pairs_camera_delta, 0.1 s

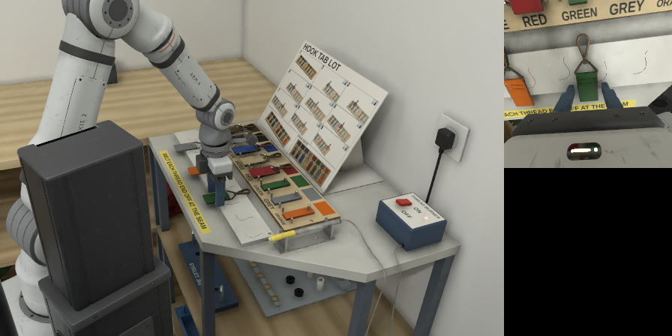R -89 65 1226, -3 85 53, 37 50 -78, 52. Base. Camera 1533, 3 -85 -53

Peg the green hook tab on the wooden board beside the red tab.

position x=+0 y=+0 z=+0 grip=-23 | base forward=+0 left=+0 turn_left=+0.0
